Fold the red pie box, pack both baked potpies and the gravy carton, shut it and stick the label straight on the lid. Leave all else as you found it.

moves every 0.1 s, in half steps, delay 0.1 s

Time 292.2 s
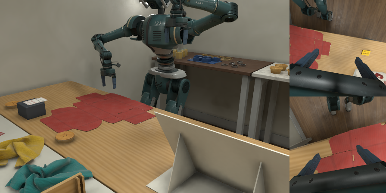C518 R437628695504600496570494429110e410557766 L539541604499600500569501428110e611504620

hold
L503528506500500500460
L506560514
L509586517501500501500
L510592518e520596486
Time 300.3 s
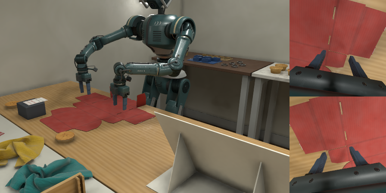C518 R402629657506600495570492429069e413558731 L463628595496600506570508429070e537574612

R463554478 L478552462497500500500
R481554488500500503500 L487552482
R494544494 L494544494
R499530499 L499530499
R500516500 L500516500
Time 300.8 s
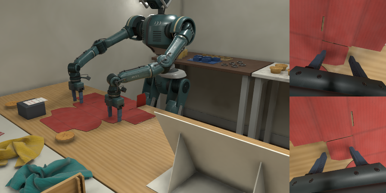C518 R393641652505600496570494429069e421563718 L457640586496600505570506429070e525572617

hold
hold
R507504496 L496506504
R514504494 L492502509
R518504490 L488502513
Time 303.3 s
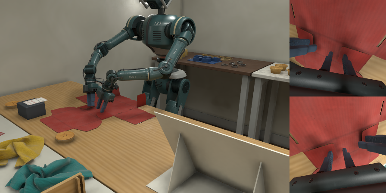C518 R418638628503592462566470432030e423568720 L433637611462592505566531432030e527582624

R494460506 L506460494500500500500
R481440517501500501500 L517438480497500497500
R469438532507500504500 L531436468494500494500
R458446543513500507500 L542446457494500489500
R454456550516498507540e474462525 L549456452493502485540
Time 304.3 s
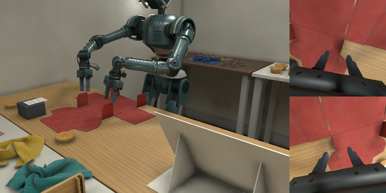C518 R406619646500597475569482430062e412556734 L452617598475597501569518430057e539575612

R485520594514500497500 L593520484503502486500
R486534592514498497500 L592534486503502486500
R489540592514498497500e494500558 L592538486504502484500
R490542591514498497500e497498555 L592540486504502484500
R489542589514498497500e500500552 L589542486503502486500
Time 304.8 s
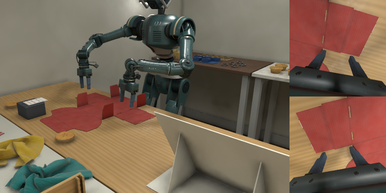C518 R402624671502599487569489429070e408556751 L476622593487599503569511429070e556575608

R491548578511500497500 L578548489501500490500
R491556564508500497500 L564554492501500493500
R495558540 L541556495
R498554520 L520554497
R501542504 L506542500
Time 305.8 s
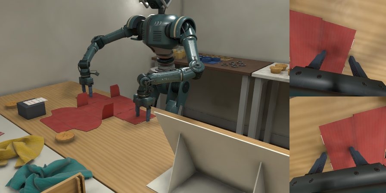C518 R400642690504600496569495428070e410560760 L495641591495600504570506428070e569579611

R508504494 L487502504
R513504490 L485502507
R515502487 L485500510
R514496486 L489494509503502503500
R510486490496500496500 L490484507
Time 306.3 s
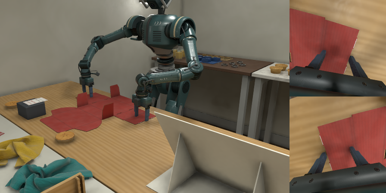C518 R401642689503600497570495428071e410561760 L493641592496600504570505429071e567579611

R511466488 L489466509504502504500
R515450484494500494500 L485450516
R525440474493500493500 L476440524506502506500
R535438464e491476492 L465438536507500507500
R546444453494498494507 L453446546
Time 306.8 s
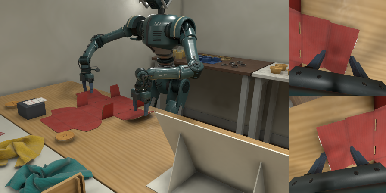C518 R403634687505600495569493428073e409558761 L492632593495600505569507428073e567577610

R554458444 L447460555504502504500e463498498
R556478442 L447480555
R549492450 L453492549
R533488465 L467488532
R522478477496498496529 L482474519503504503539
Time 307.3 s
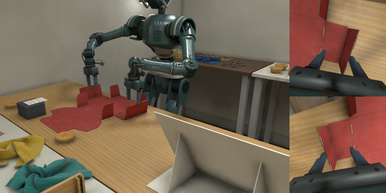C518 R413622676506600494569492428071e408555753 L481621604494600506569508428071e559576609

R531474466499500499500 L499460518501522504500
R549482444501500501500 L510456527500540503500
R561498428503500503500 L516466532497554500500
R564510425504500504500 L519476535497562500500
R567522428503500506500e528510410 L520488539497564500500
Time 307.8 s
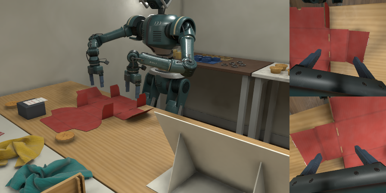C518 R424618664506600494569492428100e410556741 L481612611495600507549509413102e558574607

R567534431503500506500 L521494542496564499500
R560548435504500504500 L519498544496564499500
R554558444504500504500 L519500544497564500500
R537564461 L521502542497564500500
R522566477500500503500 L519500544496564499500
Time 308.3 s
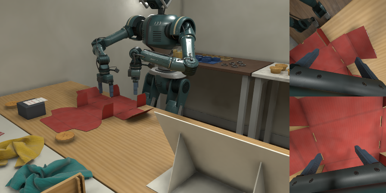C518 R440628647502600499569498428100e420561719 L487611622498600505492505400110e560572606

R508558491501500501500 L519502544496564499500
R503546497501500501500 L519506544497562500500
R499532501501500504500 L518520536497560500500
R499522504 L513536529497554500500
R499518507501500501500 L507558521497534500500
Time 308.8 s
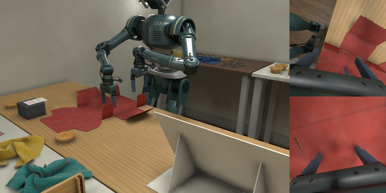C518 R443642644500600500569500428100e427567714 L492612633500600501439501421110e561572606

R499520510504500501500 L503570511
R497526511506500503500 L499568507
R499532513 L499554504
L499530501
hold
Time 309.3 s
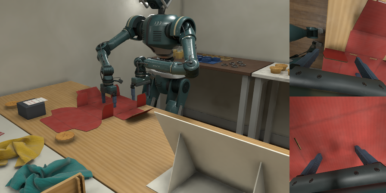C518 R443642644499600500569500428100e427568714 L493628636500600500428500431110e563577609

hold
L499500499
hold
hold
L497502497
hold
L497500497
L497500497
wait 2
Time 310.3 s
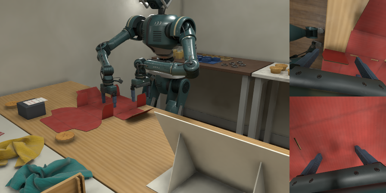C518 R443642644499600500569500428100e427568714 L493629636500600500428500431110e563577609

R497536514507500504500 L489504492
R497538514 L480506486
L479500485
L483492483
L481482479
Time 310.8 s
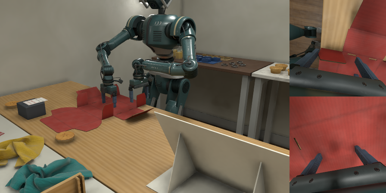C518 R443642644499600500569500428100e427568714 L490629634500600500428500431110e561577609

L474474475
L464466468496500504500
L453462460493500507500
L441466454490498510500
L433476449489498512500
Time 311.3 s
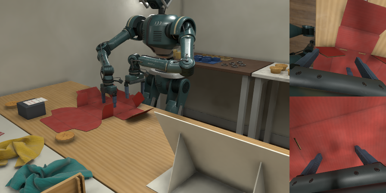C518 R443642644499600499569500428100e427568714 L483620628498600499428498431110e556574608

L430490446488500513500
L433502449488500513500
L443512456489500512500
L454518461490500510500
L471518472
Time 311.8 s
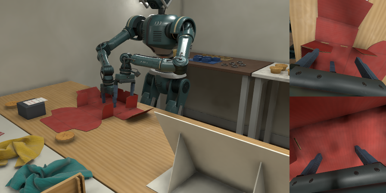C518 R443642644499600500569500428100e427568714 L467619617490599490428485432110e547572608

L484514485
L501498501
L514486514
L530482529501500499500
L540486536504500496500e524496493
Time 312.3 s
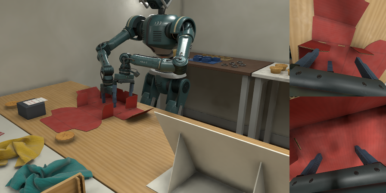C518 R443642644499600500569500428100e427568714 L467617617488599488429483432110e546571608

L542494537507500493500e523496494
L540498533510500490500
L534492531511500488500
L523482519510498490500
L488478486
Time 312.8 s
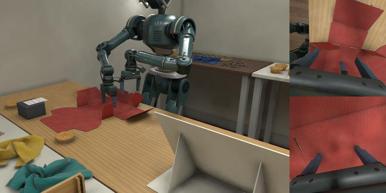C518 R443642644499600500569500428100e427568714 L478614627496600496428494431110e551571607

L452482451503500497500
L431494431
L426506421
L428514419497500503500
L428520419493500507500
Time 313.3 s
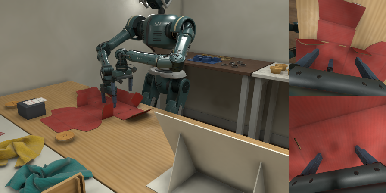C518 R443642644499600500569500428100e427568714 L465612613498600497428496431110e541567607

L431528419489500512500
L435538423486500514500
L454560447488500513500
L473576471490500510500
L488576486
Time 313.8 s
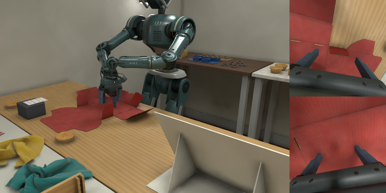C518 R443642644499600500569500428100e427568714 L450622596488599489429484431110e531566610

L494562492
L497538497
hold
hold
hold
hold
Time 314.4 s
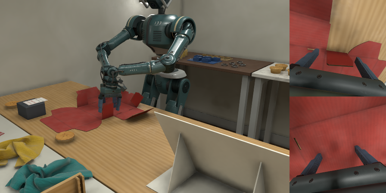C518 R443642644499600500569500428100e427568714 L449632595486598487429481432110e530570613

hold
L499506499
hold
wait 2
L504506507
L512508514500502500500
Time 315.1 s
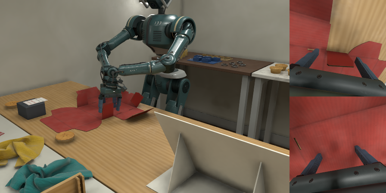C518 R443642644499600500569500428100e427568714 L449632595486598487430481432110e530571613

L516504515
L513494512
L517482517506500494500
L522474521511500488500
L530464529517500483500
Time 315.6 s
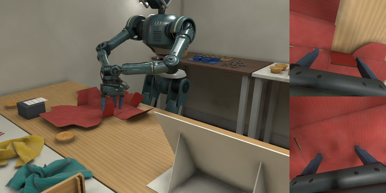C518 R443642644499600500569500428100e427568714 L452630598486598487429481432110e535571612

L540460539519500477500
L549462550522500474500e503484489
L555470558526500473500e506490491
L558484561528500471500e506500497
L559496563528500471500e507506501
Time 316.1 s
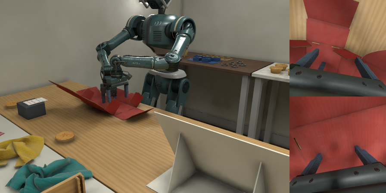C518 R443642644499600500569500428100e427568714 L462618608502600502428503431110e536567609

L555506561528500471500e503504500
L548510551526500473500e501498499
L532512533e503498497
L516514518506500494500e508496494
L509518508494500506500e521500493
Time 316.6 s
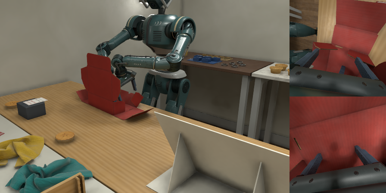C518 R443642644499600500569500428100e427568714 L474618621521596520431529434110e538567608

L506522506488500513484
L500520500493502507500
L493516493503500497464
L484522488506500494500
L483524486504500496464
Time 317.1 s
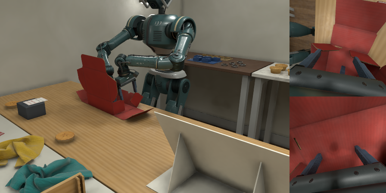C518 R443642644499600499569500428100e427568714 L475619622516598515430522432093e541567607

L481526488
L481528490497500503467
L480530492493500507500
L480530498489500512477
L480530500488500516500
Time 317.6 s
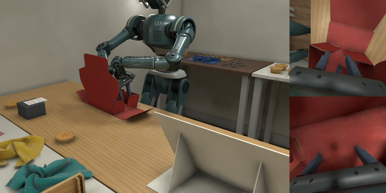C518 R443642644499600500569500428100e427568714 L470621620516598515430521432042e537567608

L483530500486500517495
L490530499488500513500
L494530497492500509500
L499528496496500504500
hold
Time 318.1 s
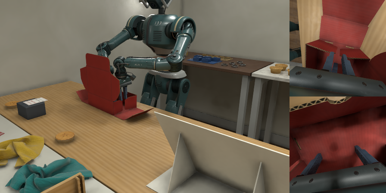C518 R443642644499600499569500428100e427568714 L467624620503600504428505431024e539569608

hold
R496510516509500503460e497494497 L503526497500500497506
R493478519509500503460 L503526494499500499500
R490438519506500503460 L503524494497500500500
R489404509500500503460
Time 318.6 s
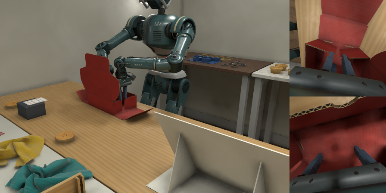C518 R443641646498600502569503428091e425566715 L466624620502600503427503431026e540569608

R490398507496500501460 L504526496499498501500
R489402512492500500460e462452530 L504526496499498501500
R475420529487500502460
R461442549486502500500
R447472566487502499500
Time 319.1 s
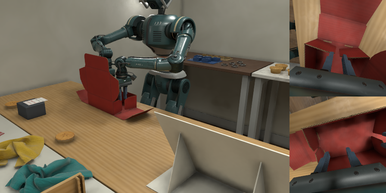C518 R439616650496600495569499428046e416555723 L466624620500600501428500431027e541569608

R438492576486500500500
R436506580486500500500
R436506583486502500500
R436504580486502500500e494482619
R436506580487502502500
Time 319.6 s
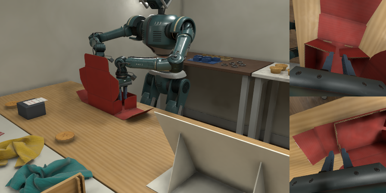C518 R424612671496598481568489428024e408553753 L466624620500600501428500431027e541569608

R435512579486502500500 L506526494
R435520576486500500500
R433532572486500500500
R435544565486502500500
R436554561489502500500
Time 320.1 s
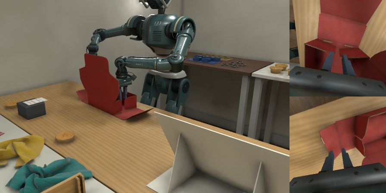C518 R407615692495595468568480429024e411548782 L466624620500600501428500431027e541569608

R443562553492502500500
R467572529
R492578506499500501500
R507572490
R510554487500500500512e494520477
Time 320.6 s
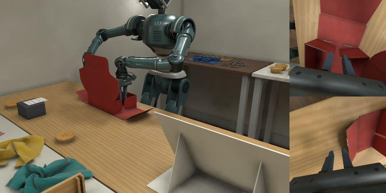C518 R396632703494592462567476430024e415550790 L466624620500600501428500431027e541569608

R519522477
R529490467500500500522
R535468461
R533456463499500496520
R531444466497500494500
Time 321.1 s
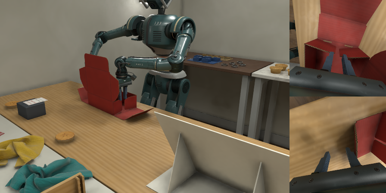C518 R402636697494592461568475431049e414553785 L466624620500600501428500431027e541569608

R531438466494500494508
R536442460491500492500
R544448451490500490500
R553460442488500489500
R557472438488500489500
